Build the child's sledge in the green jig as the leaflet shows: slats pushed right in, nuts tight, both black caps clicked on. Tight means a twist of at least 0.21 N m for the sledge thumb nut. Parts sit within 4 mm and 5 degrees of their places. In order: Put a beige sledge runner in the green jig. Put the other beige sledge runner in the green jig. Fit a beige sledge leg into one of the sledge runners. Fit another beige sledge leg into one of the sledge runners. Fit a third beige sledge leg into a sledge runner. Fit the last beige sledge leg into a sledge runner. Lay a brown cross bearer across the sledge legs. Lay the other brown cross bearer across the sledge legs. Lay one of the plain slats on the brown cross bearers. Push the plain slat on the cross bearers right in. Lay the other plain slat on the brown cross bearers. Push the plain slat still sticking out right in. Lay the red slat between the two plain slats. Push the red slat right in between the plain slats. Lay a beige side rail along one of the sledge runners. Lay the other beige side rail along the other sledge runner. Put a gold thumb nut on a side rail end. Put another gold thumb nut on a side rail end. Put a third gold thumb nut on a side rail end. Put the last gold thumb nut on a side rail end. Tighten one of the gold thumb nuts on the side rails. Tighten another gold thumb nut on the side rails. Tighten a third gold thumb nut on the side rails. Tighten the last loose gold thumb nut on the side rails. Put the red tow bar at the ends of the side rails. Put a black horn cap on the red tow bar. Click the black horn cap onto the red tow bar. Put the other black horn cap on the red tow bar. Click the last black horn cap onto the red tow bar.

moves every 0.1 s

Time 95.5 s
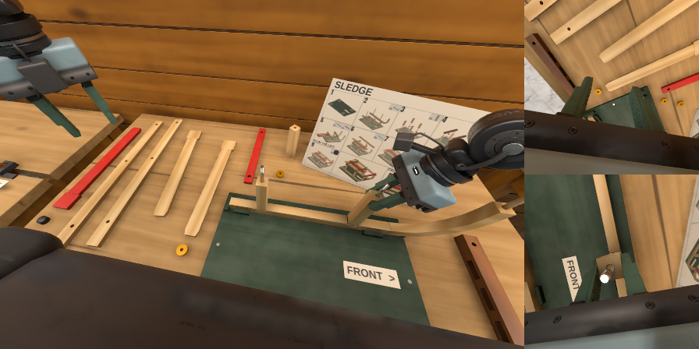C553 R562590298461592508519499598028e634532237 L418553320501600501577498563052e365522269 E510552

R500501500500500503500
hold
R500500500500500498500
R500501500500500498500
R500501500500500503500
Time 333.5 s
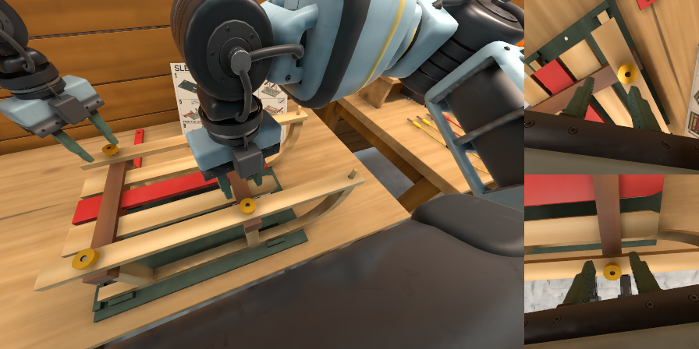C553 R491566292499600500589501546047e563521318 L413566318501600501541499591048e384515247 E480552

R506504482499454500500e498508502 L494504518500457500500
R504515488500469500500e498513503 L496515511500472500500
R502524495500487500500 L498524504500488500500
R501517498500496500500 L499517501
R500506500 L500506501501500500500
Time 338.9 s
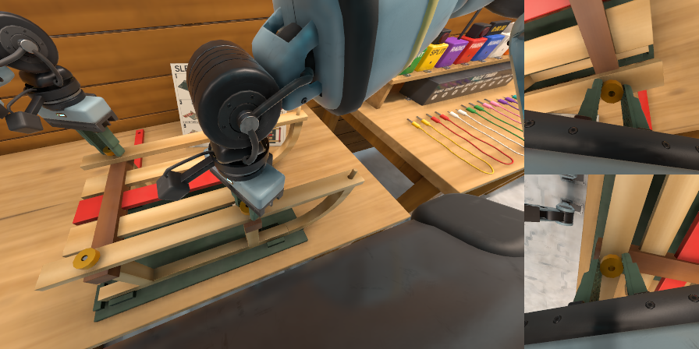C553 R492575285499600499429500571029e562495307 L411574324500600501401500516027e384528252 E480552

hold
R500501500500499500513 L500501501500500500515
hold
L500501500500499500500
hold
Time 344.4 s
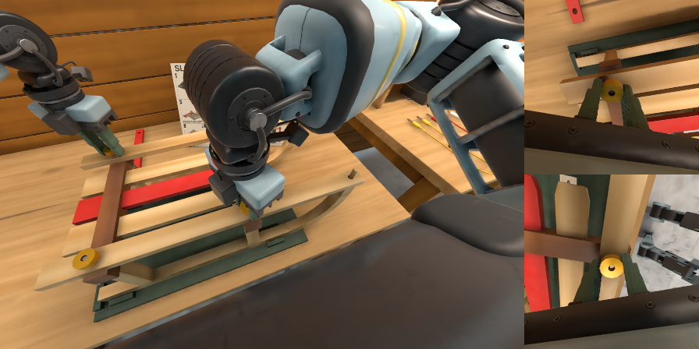C553 R493574285499600499567500426029e563520318 L411574324500600501600500491027e385523251 E480552

R500500500500551500500 L500501501500552500500
R500500500500552500500 L500501501500552500500e500501500
R500500500500552500500 L500501501500552500500
R500500500500552500500e500486495 L501501501500552500500
R500500500500552500500 L501501501500552500500
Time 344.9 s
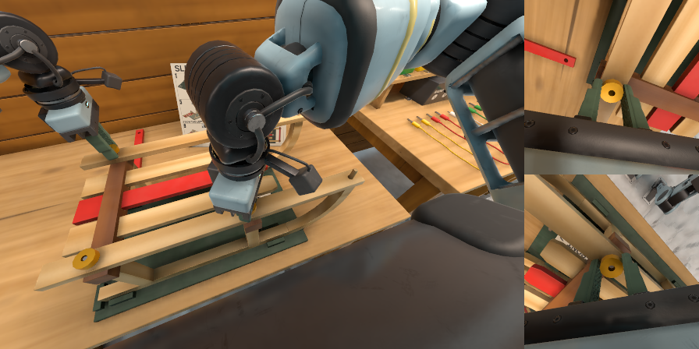C553 R493575285499600499466499406029e564513316 L410574324500600501538501407027e385524251 E480552

R500500500500552500500 L501501501500552500500
R500500500500552500500e499486494 L501501501500552500500
R500500500500552500500 L501501501500552500500
R500500500500552500500 L501501500500552500500
R500500500500552499500e499485493 L501500500499552500500
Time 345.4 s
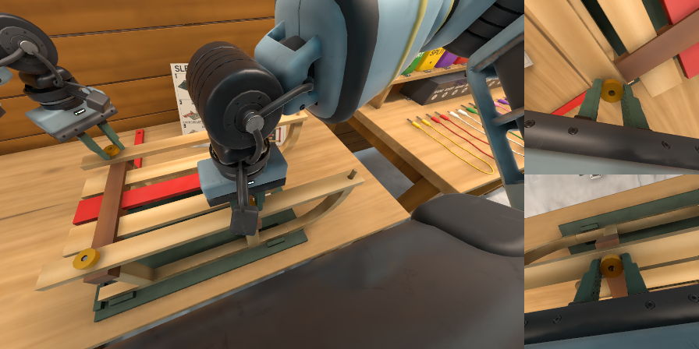C553 R493575285499600499403499477029e564506313 L410574324500600501443501418027e384527251 E480552

R500500500500552499500 L501500500499552500500e501499500
R500500500501552500500 L501500500500553500500
R500500500501552500500 L501500500500552500500
R500500500500552500500e497484490 L501500500499552500500
R500500500500548500500 L500500500499548500500
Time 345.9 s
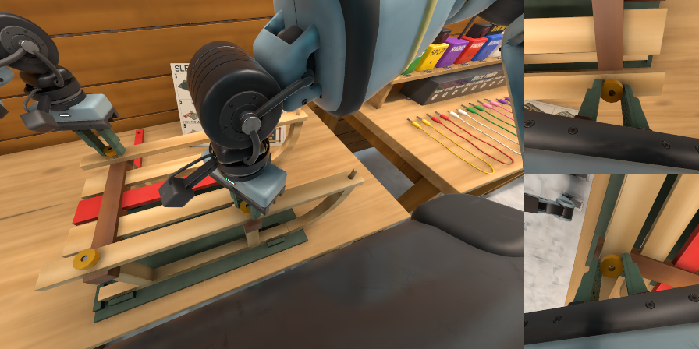C553 R492575285499600499422500562029e563497308 L411574324500600501400500493027e384528252 E480552

R500500500500530500500 L500500500500530500500
R500500500500510500500 L500500500500510500500
hold
hold
R500500500500500500513 L500500500500500500515
hold
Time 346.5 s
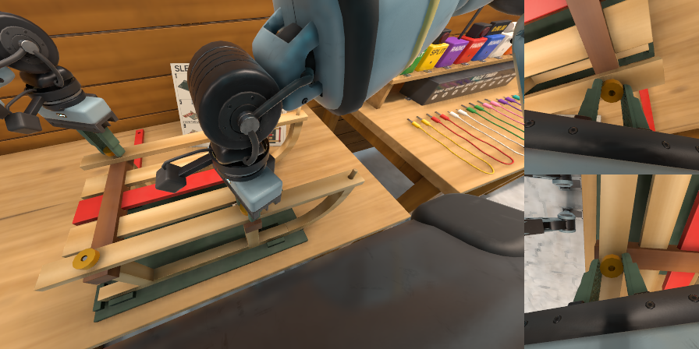C553 R492575285499600499441500581031e562495306 L411574324500600501402499520028e384528252 E480552

hold
hold
R500500500500488500500 L500500500500488500500
R500500500500467500500 L500500500500467500500
R500500500500453500500 L500500500500453500500
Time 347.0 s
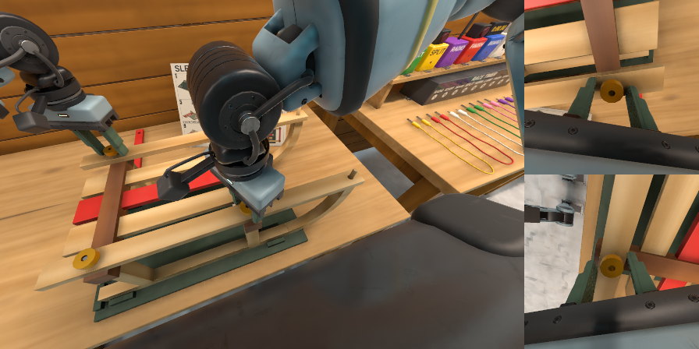C553 R492575285499600499430500571042e563497308 L411574324500600501400500505042e384528252 E480552

R500501500500449500500e501514508 L500500500500449500500e500495499
R500500500500448500500 L500500500500449500500
R500500500500448500500 L500500500500448500500
R500500500500448500500 L500500500500448500500
R500500500500448500500e501512506 L500500500500448500500
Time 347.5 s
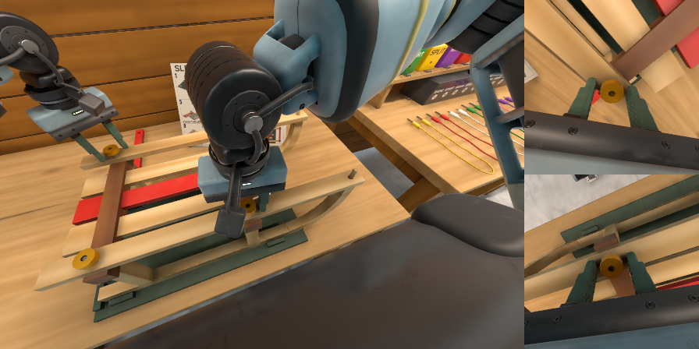C553 R492575285499600499404499472042e563506313 L411574324500600501448500415042e385527252 E480552

R500500500500448500500 L500500500500448500500
R500500500500449500500 L500500500500448500500e501494499
R500500500500448500500 L500500500500448500500
R500500500500448500500e499513505 L500500500500448501500
R500500500500448500500 L500500500500448501500
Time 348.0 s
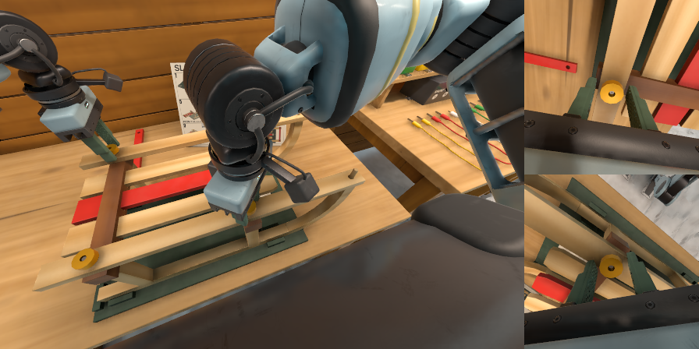C553 R493574285499600499471499404042e563513316 L411574324500600500543500410042e385524251 E480552

R500500500500448500500e498510503 L500499500501448500500
R500501500499448500500 L500500500500448500500
R500500500500448500500 L500500500500448500500
R500500500500448500500 L500501500500448500500
R500500500500449500500e498509502 L500500500500449500500
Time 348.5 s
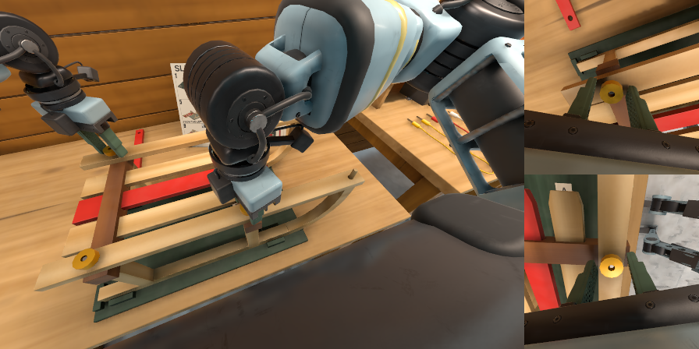C553 R493575285499600499565500424042e563520318 L411574324500600501599500487042e385523251 E480552

R500500500500449500500 L500499500500449500500
R500500500500448500500 L500499500500448501500e502492499
R500500500500448500500 L500500500500448501500
R500500500500448500500 L501500500500448500500
R500500500500448499500e497507501 L500500500500448500500
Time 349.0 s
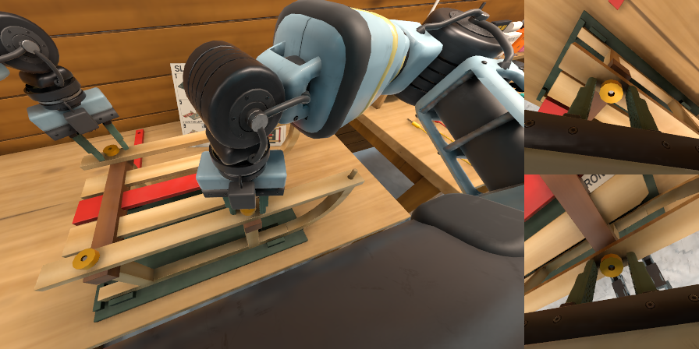C553 R493575285499600499599501512042e562526319 L411574324500600501566499576042e386520251 E480552

R500500500500448500500 L500500500500448500500
R500500500500448500500 L500500500500448500500
R500500500500448500500 L500500500500448500500e502494500
R500500500500448500500 L500500500500448500500
R500500500500448500500e499507501 L500500500500448500500
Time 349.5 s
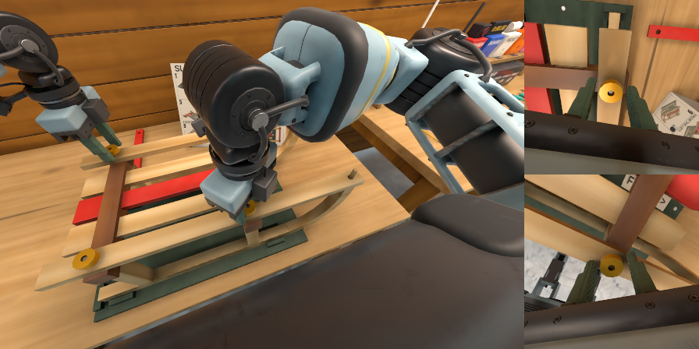C553 R493574285499600499553501585042e561531320 L411574324500600501482499598042e386517251 E480552

R500500500500460500500 L500500500500460500500
R500500500500482499500 L500499500500482500500
L500500500500496500500
R500500500500500500500
R500500500500500500460 L500500500500500500460
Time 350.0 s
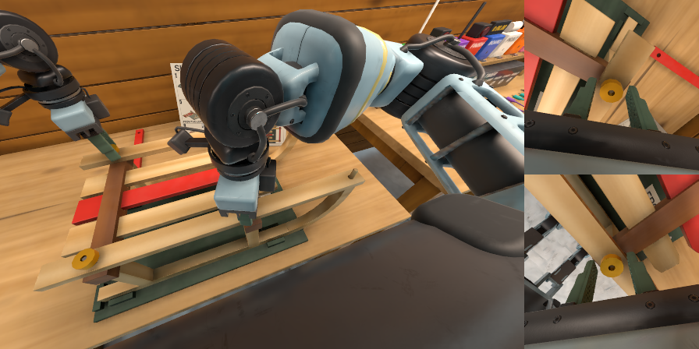C553 R493574285500600499509501600042e561532320 L411574324500600501440499580042e387516250 E480552

R500500500500500500460 L500500500500500500460
R500500500500500500460 L500500500500500500464
R500500500500500500470
hold
hold
R500500500500512500500 L500500500500512500500
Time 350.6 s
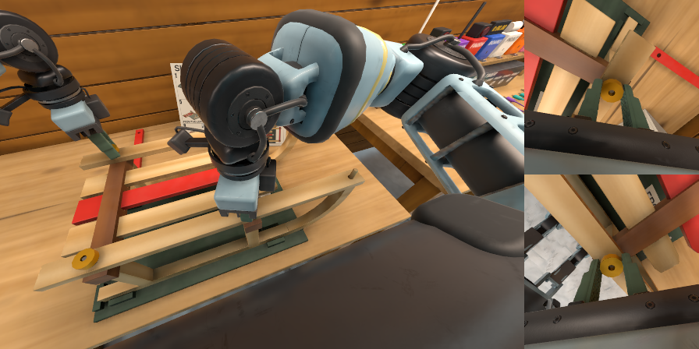C553 R493574285500600499509501600029e560532320 L411574324500600501440499580027e387516250 E480552

R500500500500533500500 L500500500500533500500
R500500500500547500500e502491499 L499500500500547500500e499502500
R500500500500551500500 L499500500500551500500
R500500500500552500500 L499500500500552500500
R500500500501552500500e502490499 L499500501500552500500
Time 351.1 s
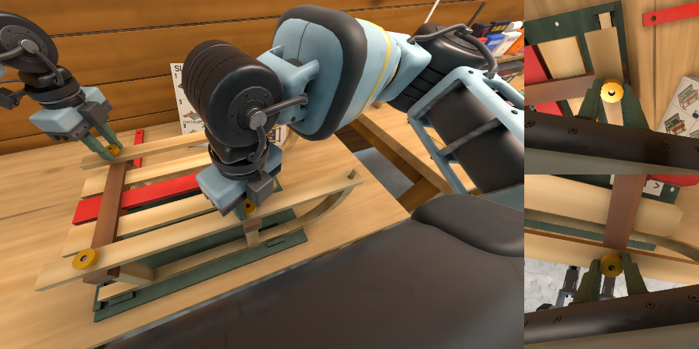C553 R493574285500600499579501561029e561529320 L411574324500600501518499598027e386519251 E480552

R500500500501552500500 L499500501500552500500
R500500500500552500500e503488498 L499500501500552500500
R500500500500552500500 L500500501500552500500
R500500500500552500500 L500500501500552500500
R500500500500552500500e501488497 L500500501500552500500
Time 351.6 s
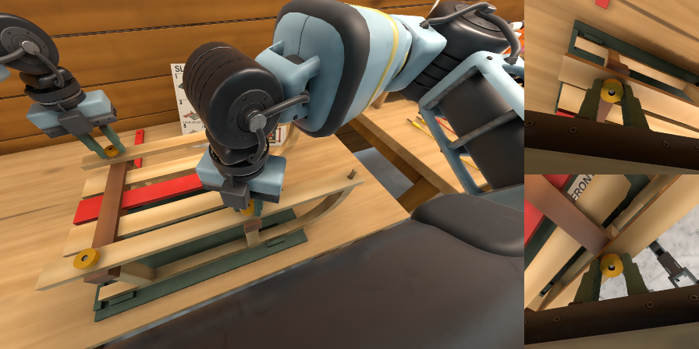C553 R493575286499600499594500467029e562523319 L411574324500600501592500539027e385522251 E480552

R500500500500552500500 L500500501500552500500
R500500500500552500500 L500500501500552500500e501501502
R500500500500552500500 L500500501500552500500
R500500500500552500500e501487496 L500500501500552500500
R500500500500552500500 L500500501500552500500
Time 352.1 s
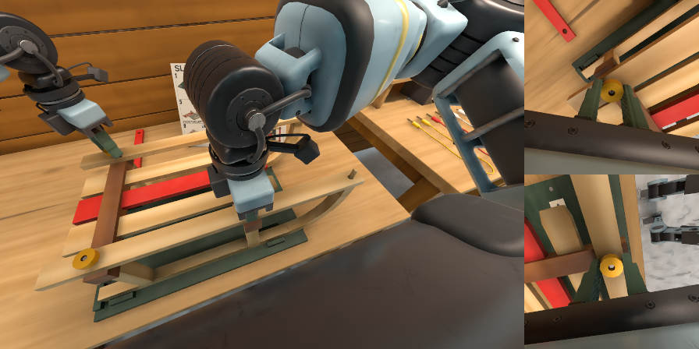C553 R493575285499600499524499403029e563516317 L410574324500600501583501444027e385523251 E480552

R500500500500552500500 L501500501500552500500
R500500500500552500500e500487495 L501500501500552500500
R500500500500552500500 L501500501500552500500
R500500500500552500500 L501500501500552500500
R500500500500551499500e498485494 L501500501500552500500e501500501
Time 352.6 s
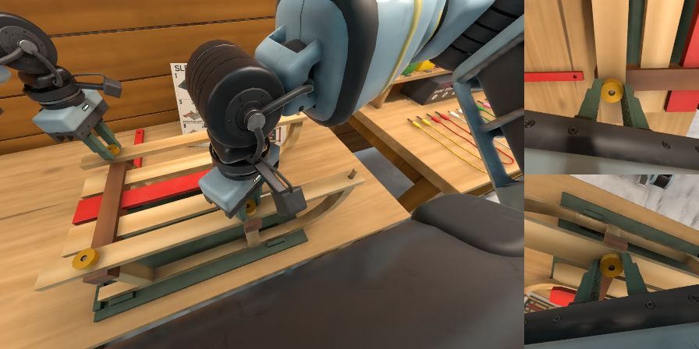C553 R493575285499600499431498427029e564510315 L410574324500600501499501400027e384526251 E480552

R500500500500552499500 L501500501500553500500
R500500500501552500500 L501500500499552500500
R500500500501552500500 L501500500499552500500
R500500500500552499500e498483491 L501500500500553500500
R500500500500552499500 L501500500500552500500
